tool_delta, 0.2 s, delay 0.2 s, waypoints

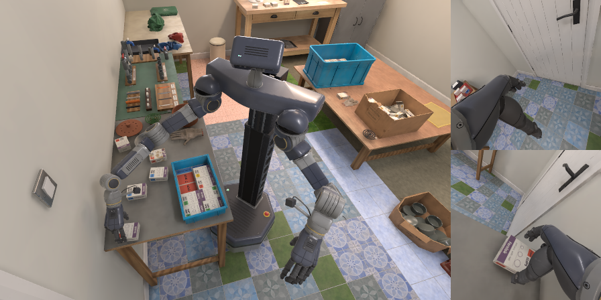R -437 1014 434, 0 100 0, 12 0 -99, 88, tips 15 -5 124, 24 98 126, 6 98 125, -10 40 66, -21 39 59. L 220 805 244, -18 98 1, 40 7 91, 96, tips 15 12 123, 21 -106 124, 4 -106 125, -13 -107 122, -28 -104 102. Base. Camera 1070, 1 74 67, 100 -1 0

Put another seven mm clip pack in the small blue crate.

R499499520500500500484t499510500i500493500m500492500r500500500l500500500 L500500500 B500500499
